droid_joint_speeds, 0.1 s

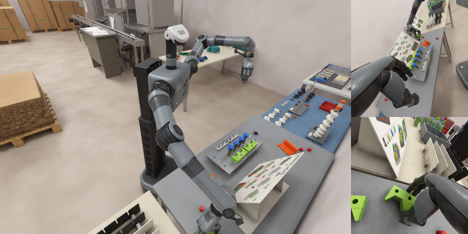R joints 66 69 -104 56 -94 69 -36, 525 -548 29, 22 -2 -98, -67 -73 -14, 57, tips 17 10 124, 27 83 125, 6 84 124, -13 40 67. L joints 43 117 -31 106 149 -76 -59, 451 378 409, 0 0 -100, -34 94 0, 47, tips 17 -15 124, 26 -78 124, 6 -78 125, -13 -40 66. Torso joints 731. Base. Camera 483 -861 898, -33 72 -61, 90 43 2

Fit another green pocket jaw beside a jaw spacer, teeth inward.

[-0.03, -0.05, 0.00, -0.04, 0.01, -0.01, 0.00, 0.41, 0.000, 0.000, 0.000, 0.000, 0.000, 0.000, 0.000, 0.000, 0.000, 0.000, 0.000, 0.000, 0.00, -0.03, 0.01, -0.01, -0.02, -0.01, 0.01, 0.51, 0.000, 0.000, 0.000, 0.000, 0.000, 0.000, 0.000, 0.000, 0.000, 0.000, 0.000, 0.000, 0.000, 0.000, 0.000, 0.00]
